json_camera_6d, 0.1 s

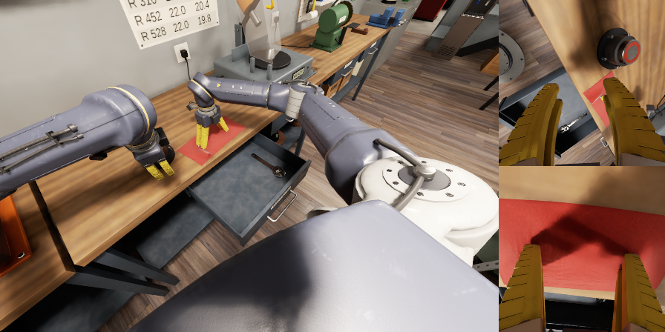R -161 -124 823, 0 62 79, 61 -62 48, 110. L -261 -14 535, -19 31 93, -47 -86 19, 67. Camera 1477, 0 -61 -79
{"right": {"position": [-0.161, -0.124, 0.823], "rotation": [-0.789, -0.483, 0.380, 0.614, -0.623, 0.484], "gripper": 0.110}, "left": {"position": [-0.261, -0.014, 0.535], "rotation": [-0.864, 0.402, -0.304, -0.468, -0.863, 0.189], "gripper": 0.067}}

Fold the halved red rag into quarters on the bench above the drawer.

{"right": {"position": [-0.161, -0.123, 0.825], "rotation": [-0.789, -0.482, 0.380, 0.614, -0.623, 0.484], "gripper": 0.110}, "left": {"position": [-0.261, -0.014, 0.535], "rotation": [-0.864, 0.402, -0.304, -0.468, -0.863, 0.189], "gripper": 0.067}}
